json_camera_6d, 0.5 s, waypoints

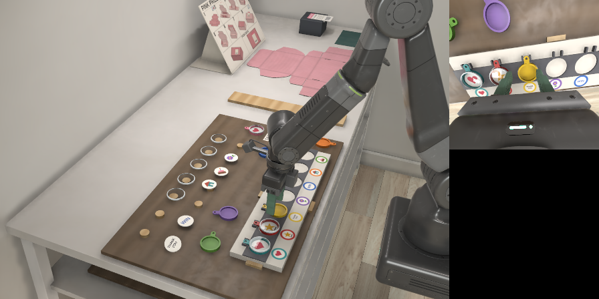R 129 136 1259, -3 81 59, 43 -52 74, 51. Base. Camera 886, 2 -83 -56
{"arm": {"position": [0.129, 0.136, 1.259], "rotation": [-0.901, -0.279, 0.331, 0.432, -0.520, 0.737], "gripper": 0.051}, "base": [0.000, 0.000, 0.000]}

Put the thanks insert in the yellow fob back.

{"arm": {"position": [-0.044, 0.181, 1.186], "rotation": [-0.564, -0.700, 0.439, 0.815, -0.383, 0.435], "gripper": 0.051}, "base": [0.000, 0.000, 0.000]}
